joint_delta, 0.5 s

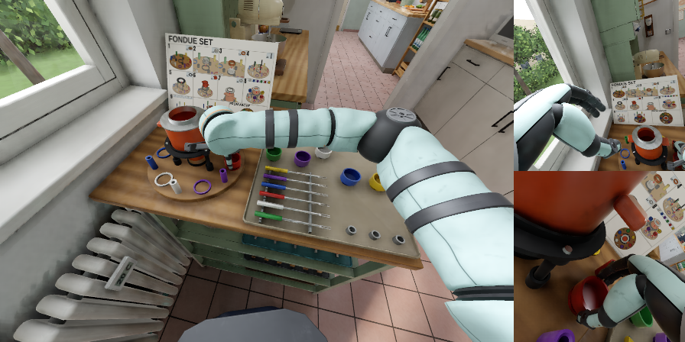R joints 102 31 -78 93 89 -107 131, 572 16 48, 1 1 -100, 98 -21 0, 47, tips 13 10 105, 18 70 106, 3 69 105. L joints 134 90 -46 109 141 -124 127, 396 226 486, 36 -42 -83, -92 -33 -23, 45, tips 12 -10 104, 20 -67 105, 6 -68 105. Torso joints 165. Base. Head -6 36. Camera 199 -8 424, 64 -9 -76, -11 -99 3

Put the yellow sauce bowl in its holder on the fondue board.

R533529513520552473506517t500491500i500508500m500508500 L501500500500500499501501t500500500i500500500 B500500500
